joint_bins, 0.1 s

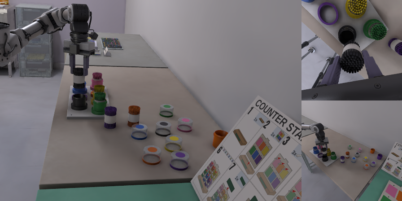R joints -49 103 65 130 64 99 44, 546 -113 175, 0 -1 -100, 77 -64 1, 45. Torso joints 545. Base. Camera 327 -1337 544, 37 86 -36, 93 -37 8

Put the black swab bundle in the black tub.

126 126 130 130 131 127 129 101 128 128 128 128
